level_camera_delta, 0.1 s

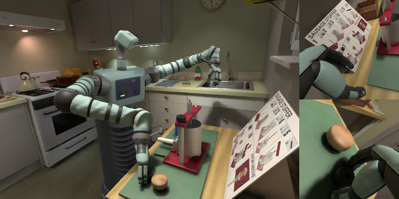R -42 424 490, 0 100 0, -8 0 -100, 52, tips 13 7 104, 18 71 105, 3 72 105. L 341 187 910, -33 94 -9, -27 0 96, 39, tips 13 -13 104, 18 -65 106, 4 -65 105. Base. Camera 448, -2 28 96, 100 6 0

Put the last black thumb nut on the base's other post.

R500500500500500500488t500507500i500494500m500495500 L500500500500500500501t500500500i500499500m500499500 B500500500
